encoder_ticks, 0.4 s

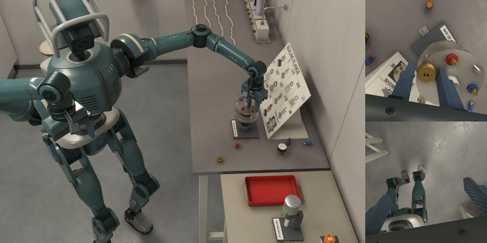R joints -16 140 42 90 -42 102 -148, 388 -278 543, 0 0 -100, 0 -100 0, 110. L joints 85 74 -95 75 -89 81 -95, 451 538 178, 0 0 -100, -99 10 0, 33. Torso joints 430. Base. Camera 1142 -597 1337, -51 51 -69, 73 69 -3
1861,3636,2527,3076,1573,3205,361,110,3020,2888,965,2897,1037,2964,967,33,430,0,0,2048

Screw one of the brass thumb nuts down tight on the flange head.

1861,3636,2527,3077,1574,3204,361,110,3000,2890,991,2899,1032,2965,1566,33,431,0,0,2048
